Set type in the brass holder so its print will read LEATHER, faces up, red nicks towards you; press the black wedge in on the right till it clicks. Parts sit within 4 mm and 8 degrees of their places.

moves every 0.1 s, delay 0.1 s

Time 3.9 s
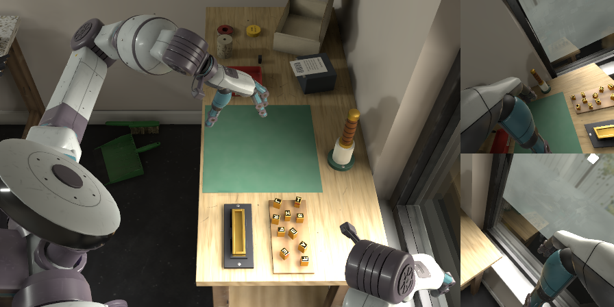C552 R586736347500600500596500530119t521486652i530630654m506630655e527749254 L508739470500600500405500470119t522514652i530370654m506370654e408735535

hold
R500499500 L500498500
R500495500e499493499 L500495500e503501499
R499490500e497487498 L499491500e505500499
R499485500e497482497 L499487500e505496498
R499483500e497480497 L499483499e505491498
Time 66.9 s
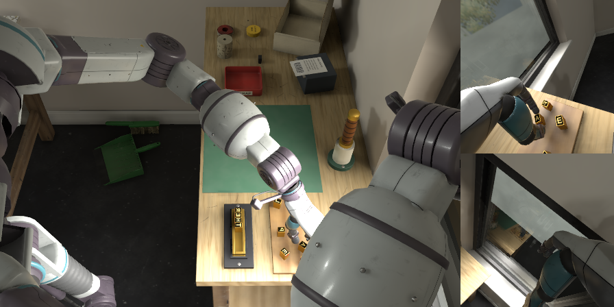C552 R588664349500600500598500518119t521486652i530630654m506630655e498663265 L553802410500600500419500559011t522464653i523420655m509446593e456727509

Lt500492500i501505500
Lt500499499i500505498
Lt501491496i502514495m500500497
Lt502482493i503521492m500501496
Lt503478492i504521492m500501496
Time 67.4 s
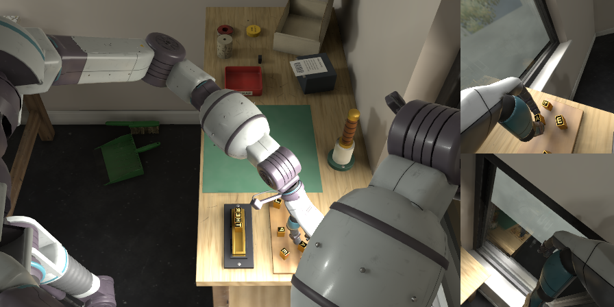C552 R588664349500600500598500518119t521486652i530630654m506630655e498663265 L553802410500600500419500559005t521461653i524426654m509445591e456727509

Lm500500496
Lm500500496
Lm500500496
Lm500500496
hold
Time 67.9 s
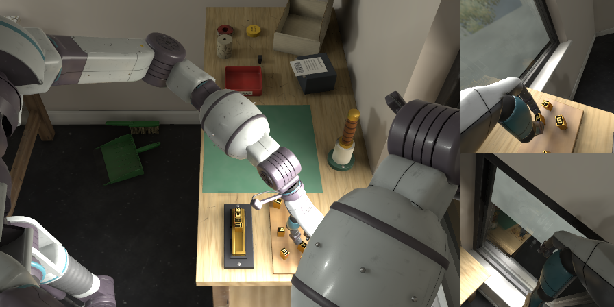C552 R587664349500600500598500518119t521486652i530630654m506630655e498663265 L553802410500600500419500559003t522459652i525425654m509446584e456727509

Lm500500496
L500497500
L500494500
L500489501m500498498
L499485500
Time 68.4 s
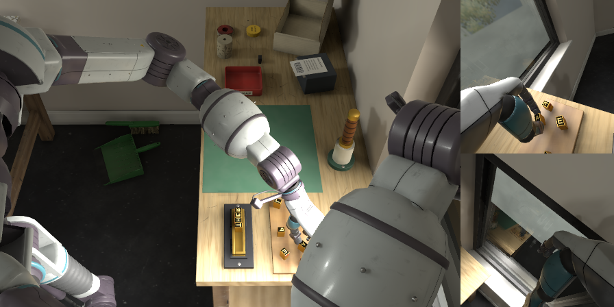C552 R588664349500600500598500518119t521486652i530630654m506630655e498663265 L553800410500600500419500559003t522459652i525425654m509446580e456726510

L500479500
L500477500e504488505
L500484500
hold
hold
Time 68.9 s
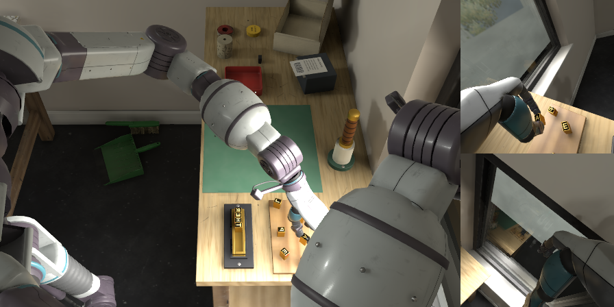C552 R587664349500600500598500518119t521486652i530630654m506630655e498663265 L553791411500600500419500559004t522459652i525425654m509444578e457722512

hold
hold
hold
L494496501500496499500
L486493502499492499500t504480493
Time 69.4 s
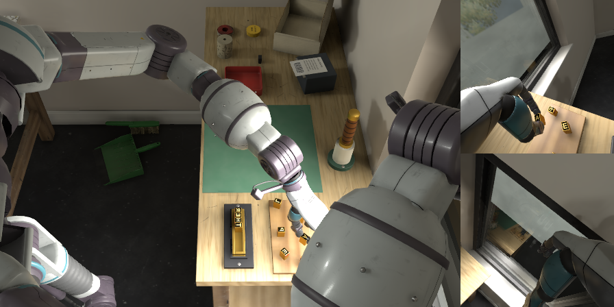C552 R588664349500600500598500518119t521486652i530630654m506630655e498663265 L553791411500600500419500559004t522459652i525425654m509444578e456723512

L475494504499489498500
L467496507499486498500
L461497507499484497500
L460497507499483497500
L459498506499482497500e469517510
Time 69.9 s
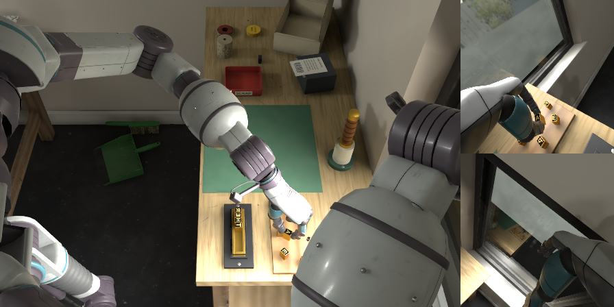C552 R587664349500600500598500518119t521486652i530630654m506630655e498663265 L537788413504600498407505537004t522459652i525425654m509444578e442730519

L459499506499482497500e471516507
L459500507500482497500e472517504
L460501506500483497500e473518501
L464503506501484497500e476517499
L470507505501486498500e481516496
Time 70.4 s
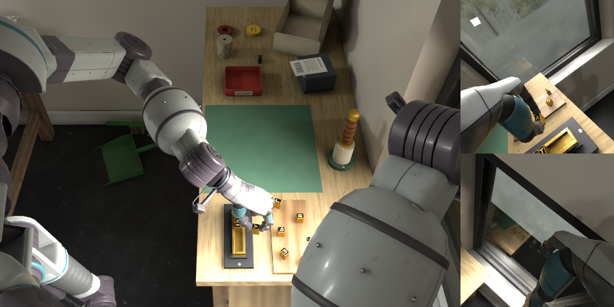C552 R588664349500600500598500518119t521486652i530630654m506630655e498663265 L516788417511599498401512505004t522459652i525425654m509444578e426739522

L480512502501489499500
L490517501501493499500
L497516500
L499513500501499500500
hold
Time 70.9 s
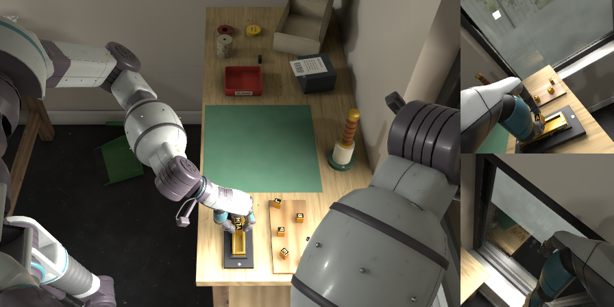C552 R588664349500600500598500518119t521486652i530630654m506630655e498663265 L509794418514599500401514491004t522459652i525425654m509444578e421744520

L500502500
L500500500
hold
hold
hold
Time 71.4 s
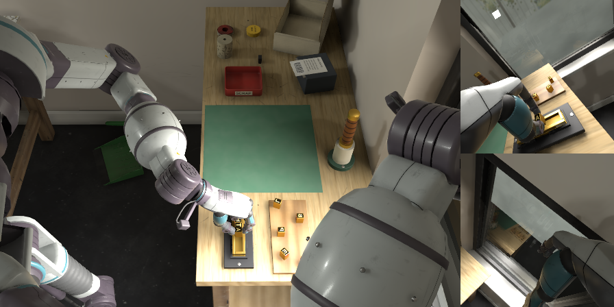C552 R588664349500600500598500518119t521486652i530630654m506630655e498663265 L509795418514599500401514491004t522459652i525425654m509444578e421745519

L499501502
L499503504499499500500
L499504503
L499504501
L500503500500500502500
L500502500500500504500
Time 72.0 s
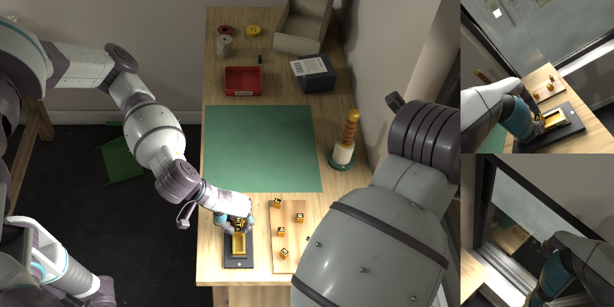C552 R587664349500600500598500518119t521486652i530630654m506630655e498663265 L509797419514599500401514490004t522459652i525425654m509444578e420745520

L501502500500500506500
L502503500500500507500
L503504500500500507500e511496499
L502503501500500505500
L501502502
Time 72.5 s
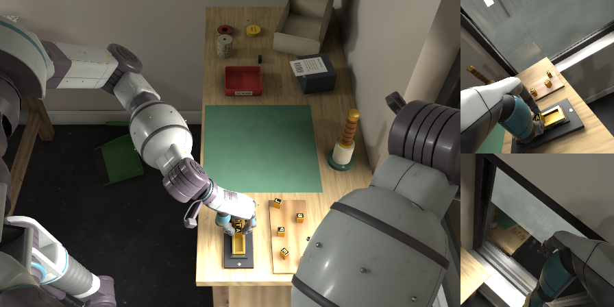C552 R588664349500600500598500518119t521486652i530630654m506630655e498663265 L509799420503600500401503490004t522459652i525425654m509444578e424743519

L500501502
L500500502
hold
L500500501
hold
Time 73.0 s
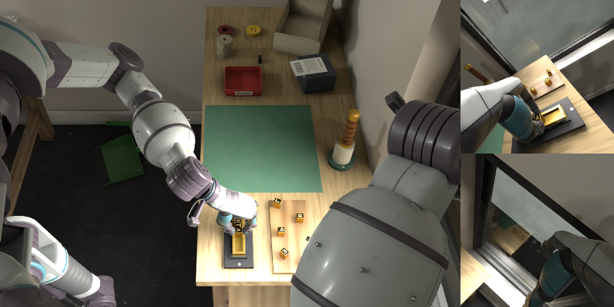C552 R587664349500600500598500518119t521486652i530630654m506630655e498663265 L509799420502600500401502490004t523459652i525425654m509444578e424743519

hold
Lt502490498i501511497
Lt499500500i500501500
L500501500t500501500i500499500
hold
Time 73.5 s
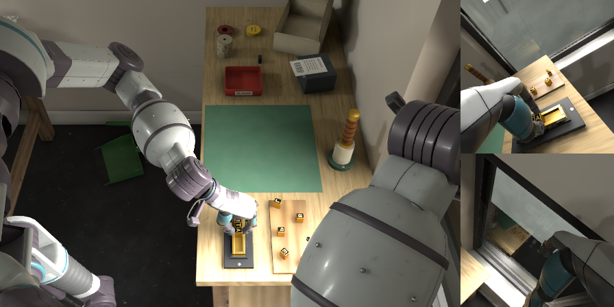C552 R587664349500600500598500518119t521486652i530630654m506630655e498663265 L509799420502600500401502490007t522461653i525424655m509444578e424743519

Li500499500
Lt500501500
Lt500503500i500497500
Lt500504499i500496499
Lt500502500m500500501
Lt500502500i499498500m500501507
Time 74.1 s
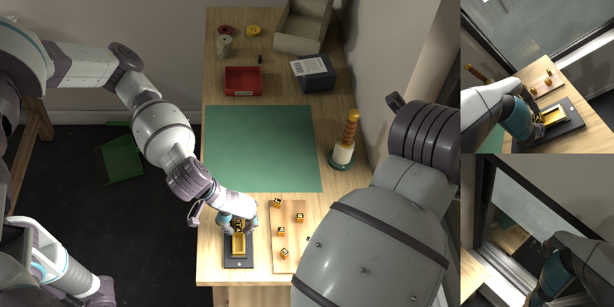C552 R588664349500600500598500518119t521486652i530630654m506630655e498663265 L509799421502600500401502490012t522465652i525419654m509444579e424743519

Lt499501501i498498501m500502509
L500499500t499501501m500502509
L500497500m499500507
L500495500t500501500m500500503
L501490500t500501500i500499500m500500503
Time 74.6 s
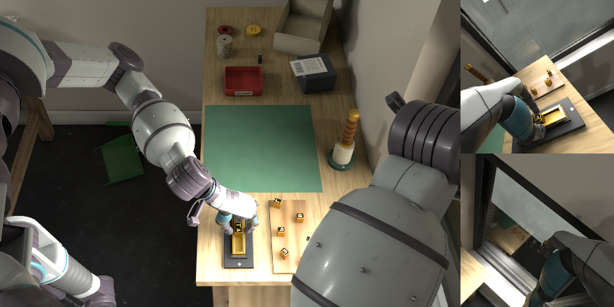C552 R588664349500600500598500518119t521486652i530630654m506630655e498663265 L509798420502600500401502490014t521466653i523417655m509446591e424743520

L502484500m500500502
L505482498500503500500
L510485495500509500500
L515489494500514501500
L518493493500516501500e516484505
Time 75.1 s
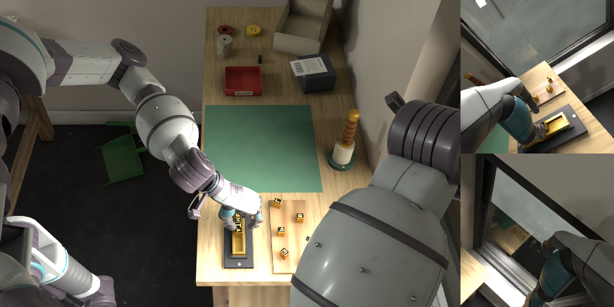C552 R587664349500600500598500518119t521486652i530630654m506630655e498663265 L513791419502600500400502501015t521467653i523416655m509446593e428739521

L521496492500517500500e517483504
L522498491500518500500
L522498491499519501500
L521500491499519501500
L521500491499518500500
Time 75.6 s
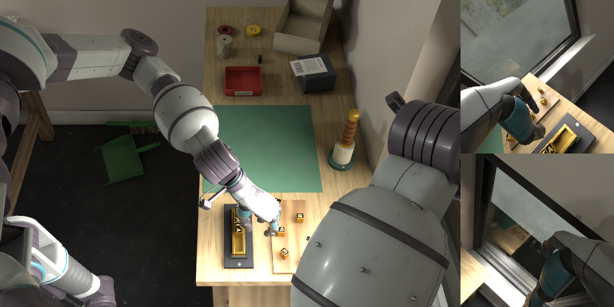C552 R587664349500600500598500518119t521486652i530630654m506630655e498663265 L524790414500600501406500534015t521467653i523416655m509446593e438731521

L521500490499518500500
L522500491499518500500
L522500491499518500500
L521501492499517500500
L518502492500515500500e521486493
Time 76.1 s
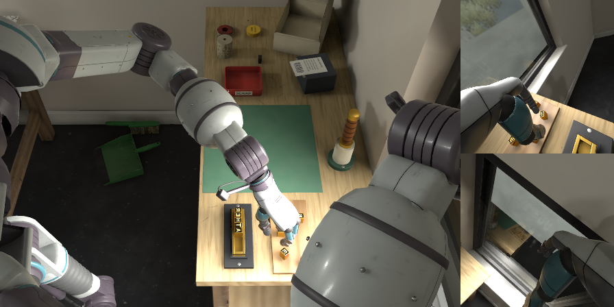C552 R588664349500600500598500518119t521486652i530630654m506630655e498663265 L536790409500600500422500563015t521467653i523416655m509446593e448725518

L514504494500512500500
L509507496499509500500
L505510498499506500500
L502510500
L500508500500501500500
